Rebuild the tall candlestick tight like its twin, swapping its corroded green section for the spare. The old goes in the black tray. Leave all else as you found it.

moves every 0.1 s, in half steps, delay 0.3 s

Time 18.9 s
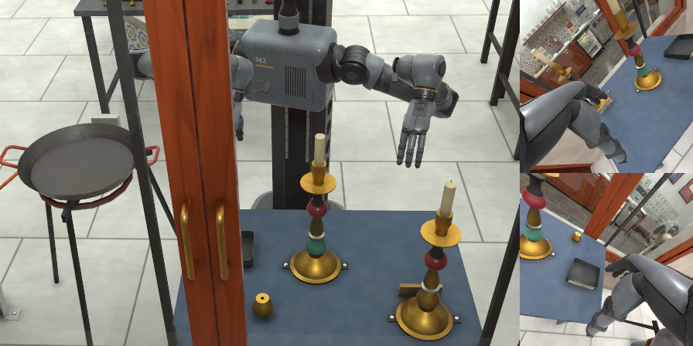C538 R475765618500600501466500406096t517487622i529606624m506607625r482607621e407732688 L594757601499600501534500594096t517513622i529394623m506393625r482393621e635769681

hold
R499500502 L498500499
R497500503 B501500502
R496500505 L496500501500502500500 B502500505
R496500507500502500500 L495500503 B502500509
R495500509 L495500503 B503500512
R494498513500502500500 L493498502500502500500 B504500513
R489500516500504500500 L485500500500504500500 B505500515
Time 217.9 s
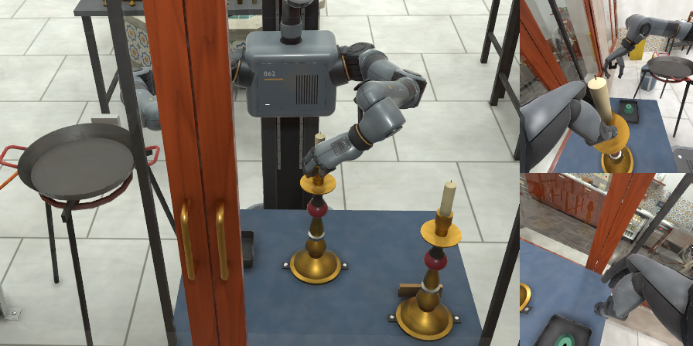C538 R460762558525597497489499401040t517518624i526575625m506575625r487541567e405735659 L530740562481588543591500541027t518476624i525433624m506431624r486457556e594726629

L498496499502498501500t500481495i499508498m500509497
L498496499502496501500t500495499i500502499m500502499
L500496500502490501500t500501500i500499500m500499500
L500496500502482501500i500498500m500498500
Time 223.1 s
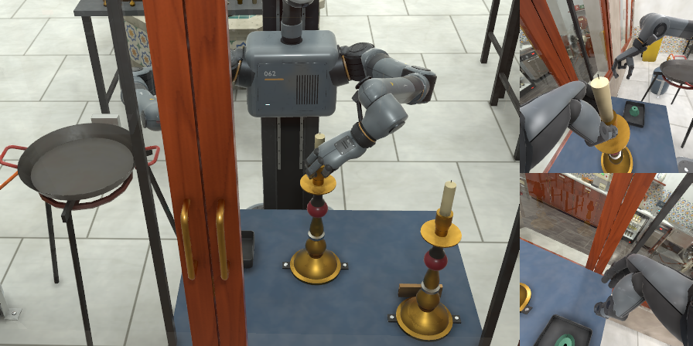C538 R460762558525597497489499401040t517518624i526575625m506575625r487541567e405734659 L530740562475588541586501552028t519476623i525432624m506432624r486457557e601724632

Lt501473491i499511497m500510497
Lt500489498i500504499m500504499
L497496503501498498500t500501500i500499500m500499500
L499498504501494498500t500501500i500499500
L501498502499486498500t501501500i500498500m500498500
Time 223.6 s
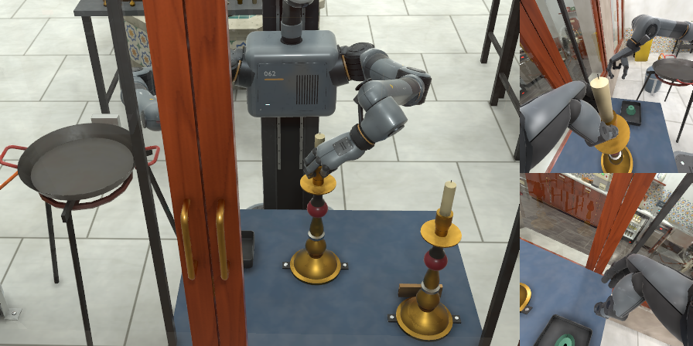C538 R460762558525597497489500401040t517518624i526575625m506575625r487541567e405734659 L530740562476588541587501549028t519476623i525432624m506432624r486457556e597724630

L503500503499458498500t501501500i500497500m500498500e564492531
L505500506500428500500t500504499i500495500m500495500r500500501
L506500508499416502500t499503499m500496500r500501505
L504500507499414502500t498502500r500503507e567456563
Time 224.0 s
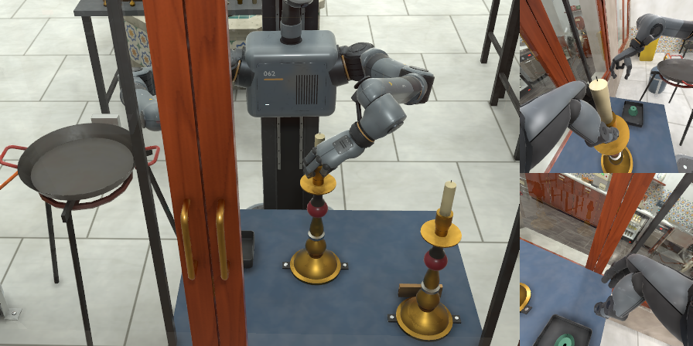C538 R460762558525597497489500401040t517518624i526575625m506575625r487541567e405734659 L529739562475588540585500553032t519479624i526431624m506430624r486457556e600724631

L498500508502414501500t499500500r500502507
L498502508502412501500t499499500i500499500r500501505
L498502508500412500500r500500503
L498500506499410502500r500500502
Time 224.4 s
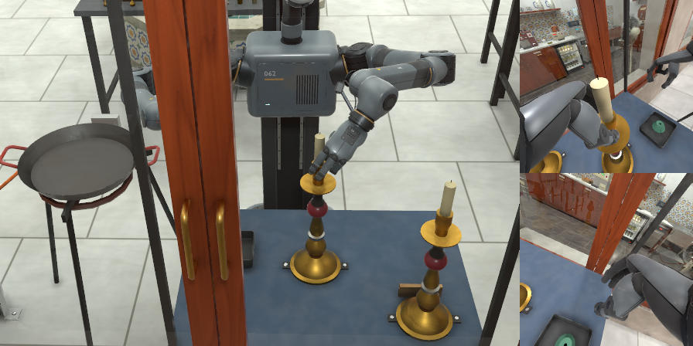C538 R460762558525597497489499401040t517518624i526575625m506575625r487541567e405735659 L530739562456588516534500594041t518483623i526426624m506425624r487459562e617718643

L496500505499400502500e456466481
L494500505500390500500
L491498504501386498500e393460452
L491500504501384498500e369456456
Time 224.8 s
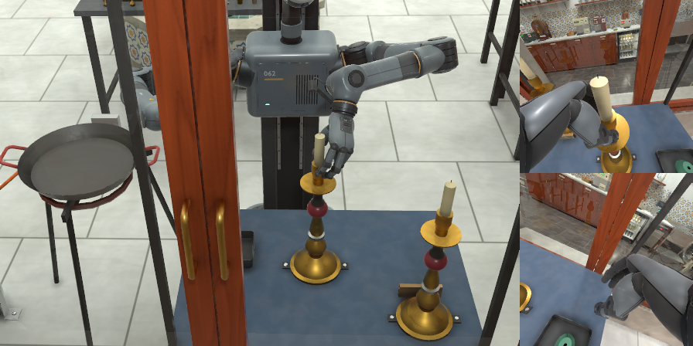C538 R460762558525597497489500401040t517518624i526575625m506575625r487541567e405734659 L530740563455588486469499595040t517482623i526425624m506425624r487460566e619711648

L491500504501384498500e352464463
L493500504501396498500e353466482
L494500505502436499500
L497496503e462490501
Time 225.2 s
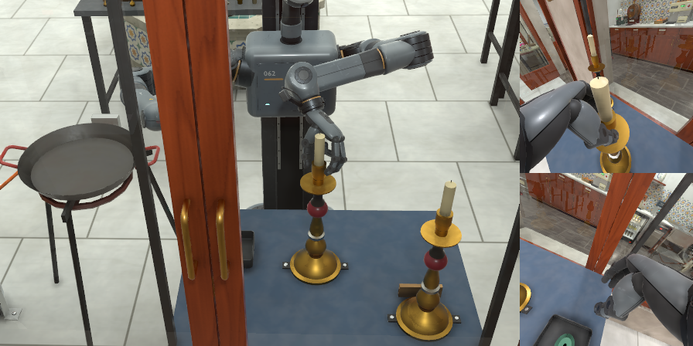C538 R460762558525597497489500401040t517518624i526575625m506575625r487541567e405734659 L529740562481588457408499540040t517482623i526425624m506425624r487460566e599703640

Le491494502
hold
Lt500497500i500502500m500502500
Lt500491500i499507500m500508500
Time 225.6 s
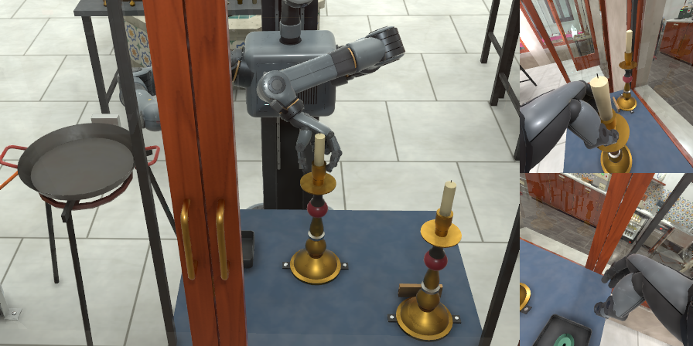C538 R459762558525597497489500401040t517518624i526575625m506575625r487541567e405734659 L529739563499588453400500502040t517482623i526425624m506425624r487460566e579698637

Lt500495501i500505501m500505501e496490507
L502500501500502500500t500492499i500502500m500503499r500500499
L499500502500504500500t502481495i499507498m500508497r500500497e499488510
L500502500500508500500t503468488i499514496m500514494e505490510
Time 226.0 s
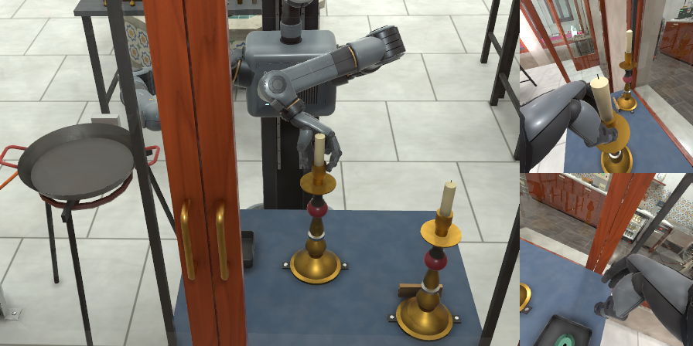C538 R460762558525597497489500401040t517518624i526575625m506575625r487541567e405734659 L529739563499588453400500502032t517477623i526429624m506429624r487460566e578698638

L502500501500520500500t503469488i499514496r500500497
L504498499500548500500t503467487i499518495m500518494r500500497
L507500498500574500500r500500497
L507500498499584502500r500500497
